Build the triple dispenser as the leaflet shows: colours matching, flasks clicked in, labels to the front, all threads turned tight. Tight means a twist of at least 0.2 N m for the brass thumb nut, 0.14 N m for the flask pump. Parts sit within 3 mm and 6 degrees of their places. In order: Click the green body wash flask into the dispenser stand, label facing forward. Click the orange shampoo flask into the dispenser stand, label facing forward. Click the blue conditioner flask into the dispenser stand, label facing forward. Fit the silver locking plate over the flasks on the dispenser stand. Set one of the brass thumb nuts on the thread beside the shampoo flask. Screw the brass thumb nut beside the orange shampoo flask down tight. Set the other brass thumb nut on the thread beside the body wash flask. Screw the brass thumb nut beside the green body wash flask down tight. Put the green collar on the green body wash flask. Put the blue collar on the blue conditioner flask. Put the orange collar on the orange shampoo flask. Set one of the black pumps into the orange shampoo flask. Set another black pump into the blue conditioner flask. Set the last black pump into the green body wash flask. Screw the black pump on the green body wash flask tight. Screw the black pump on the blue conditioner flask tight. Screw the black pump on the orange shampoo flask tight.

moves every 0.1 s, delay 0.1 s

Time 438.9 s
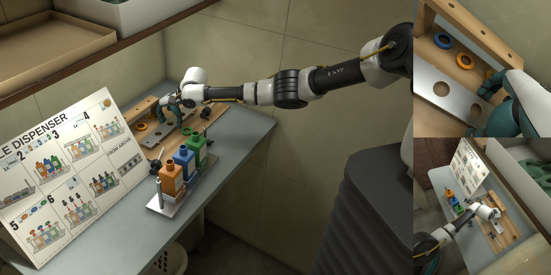C539 R470693511500600500417500555057t515511624i524582625m506583625r490540566l479539560e562629461

hold
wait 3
R503497500
hold
hold
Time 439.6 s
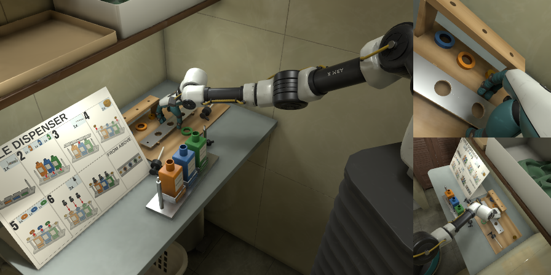C539 R470694511500600500417500555057t515511624i524582625m506583625r490540566l479539560e562629461

hold
Rt500505500i500495500m500495500
hold
Rt500505500i500495500m500495500
Rt500504500i499500500m500495500
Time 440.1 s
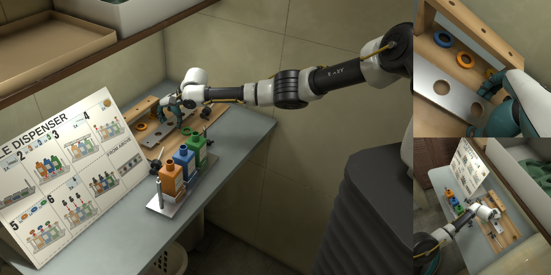C539 R471694511500600500417500555050t515514624i524579625m506579625r490540566l479539560e562629461

Rt500499500m500495500
Rt500503499i500498500m500499499
Rt500510499i500495500m500497499r500500498l500500498
Rt501517497i500492499m500494498r500500497
Rt501516498l501500497
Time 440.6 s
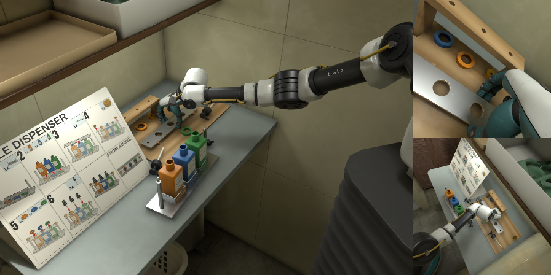C539 R471694511500600500417500555047t515515624i524577625m506577625r490540565l479539559e562629461

Rt501516498i499491499m500491498r500500497
Rr500500497l501501497
Rr500500497
Rt501516497r500500497l500500498
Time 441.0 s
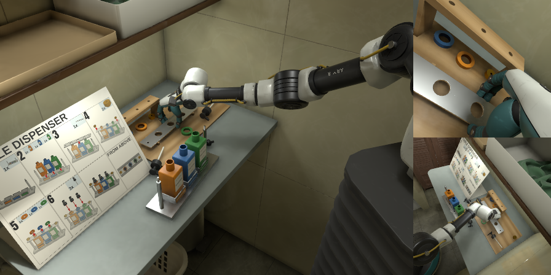C539 R471694511500600500417500555045t515516624i524576625m507577625r490540561l479540555e562629461

R502494499r500500497l500500498
R502489499
R503482497501499500500
R505477494502498501500r499501499l500501498
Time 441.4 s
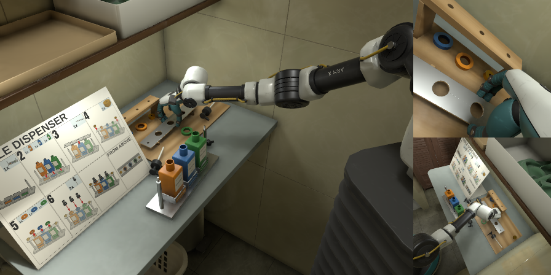C539 R471692511500600500417500555045t515516624i524576625m507577625r491540558l479540553e563629462

R507474487502497501500
R510473478500497500500
R511472470499497499500r500501499l500501499
R510474467499498499500
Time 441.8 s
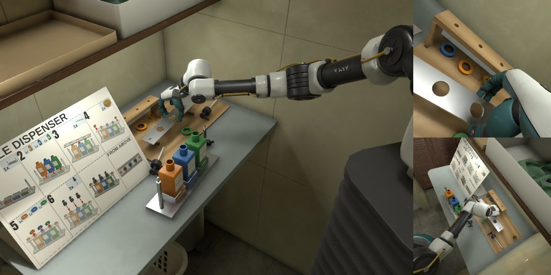C539 R473682505500600502414499552045t515516624i524576625m507577625r490541557l479541551e572628469

R509475465499498498500
R507476464r500502499
R505477463
R504478463499500500500
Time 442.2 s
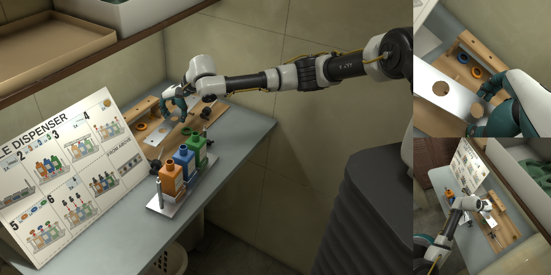C539 R477672490501600501413500550045t515516624i524576625m507577625r490543556l478542551e579625475

R504479462
R504479462
R504480462
R505481462
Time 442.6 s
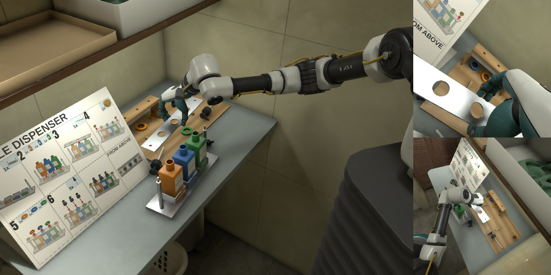C539 R478664474501600501413500550045t515516624i524576625m507577625r490543556l478542550e579626474

R507483461499500500500
R510485460
R512489461499500499500
R513492462
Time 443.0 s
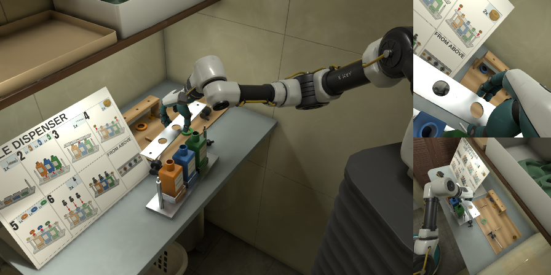C539 R481658458501600500414501550045t515516624i524576625m507577625r490543556l478542550e577634467

R512496466498500499500
R510500472
R507504479500499500500
R505507487502498501500
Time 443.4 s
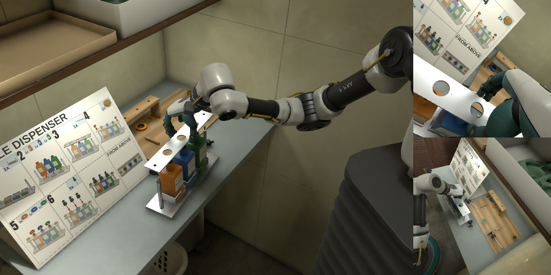C539 R485657446501600498414502550045t515516624i524576625m507577625r490543556l478542550e576643454

R503505492
hold
R501499499501500500500
hold
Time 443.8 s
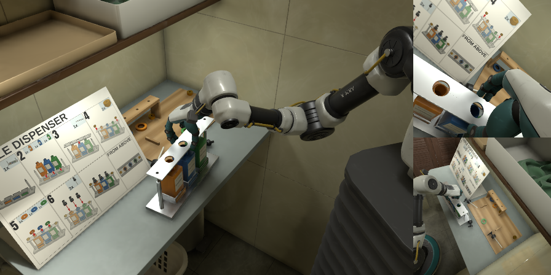C539 R486660443501600500413501549045t515516624i524576625m507577625r490543556l478542550e578647449

hold
hold
hold
R500498498
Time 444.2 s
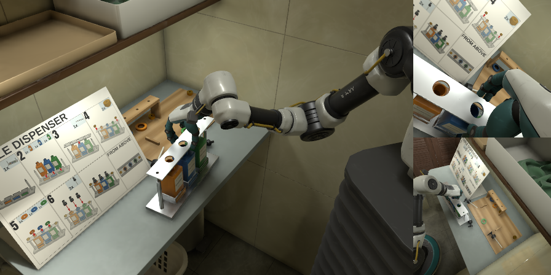C539 R486660443501600501413500549045t515516624i524576625m507577625r490543556l478542550e578647449

R499499498
hold
R500499499
hold
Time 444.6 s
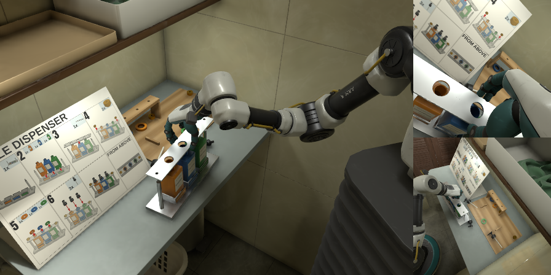C539 R486660443501600501413500549045t515516624i524576625m507577625r490543556l478542550e577647448

hold
R501499500498500501500
R502500501496500501500
hold
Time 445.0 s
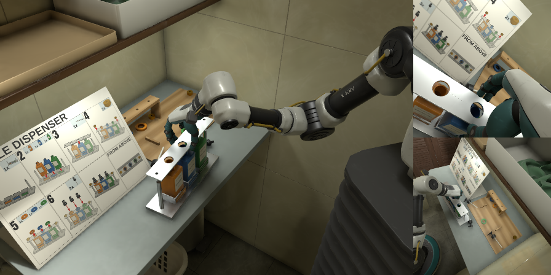C539 R486661443500600499413501549045t515516624i524576625m507577625r490543556l478542550e578647449

R501497499498500500500
hold
hold
R501499499
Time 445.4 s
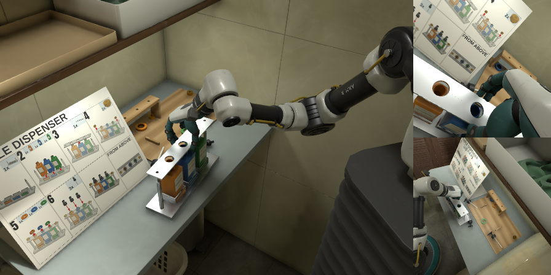C539 R486661443500600496413502549045t515516624i524576625m507577625r490543556l478542550e579645452

R501500499
R501501499501500501500t502516498m499493499
R501501499
R501501499
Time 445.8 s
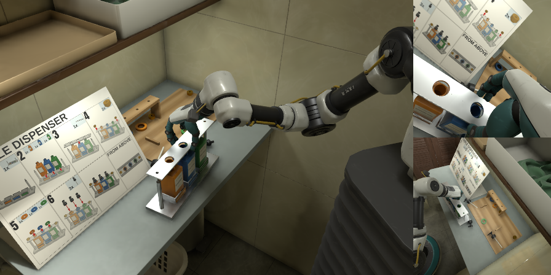C539 R486661443499600497413501549045t516516624i524576625m506577625r490543556l478542550e579646452

R500500498
R500500498
R500500499
R501501499
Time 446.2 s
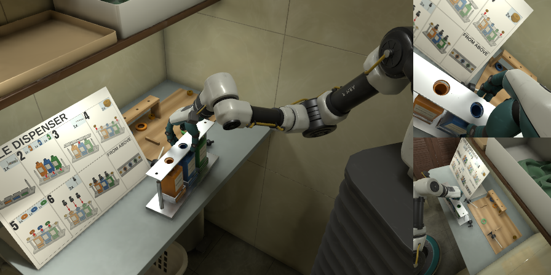C539 R486662443499600497413501549045t516516625i523577625m506576625r490543556l478542550e580646452

R500498499
hold
hold
hold
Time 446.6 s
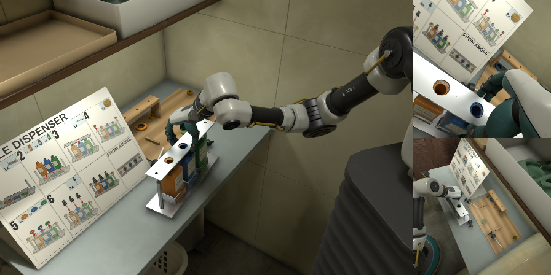C539 R486662443499600497413501549045t516516625i523577625m506576625r490543556l478542550e580646452

hold
Rt500516497
hold
R501496499
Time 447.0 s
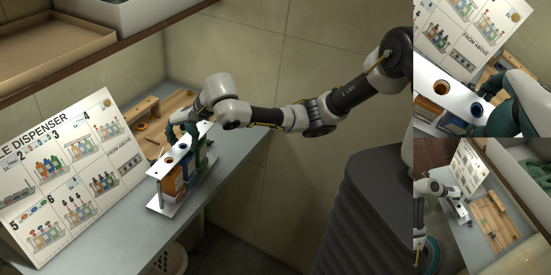C539 R486662443499600497413501549045t516516625i523577625m506577625r490543556l478542550e580646452

R501495499
hold
hold
hold
R500497498501499499500
